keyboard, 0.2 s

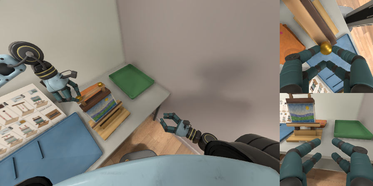R 141 530 199, -78 21 59, 61 0 80, 22, tips 19 -19 131, 19 19 131, -19 19 131, -19 -19 131. L -319 379 246, 18 97 -14, 21 -18 -96, 20, tips 18 17 130, 19 -19 130, -19 -6 127, -19 6 126. Base. Camera 696, 0 81 59, 100 0 0

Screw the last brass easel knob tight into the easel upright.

L> f1 w6 i3 e18 l3 x15 ring 0 1 1
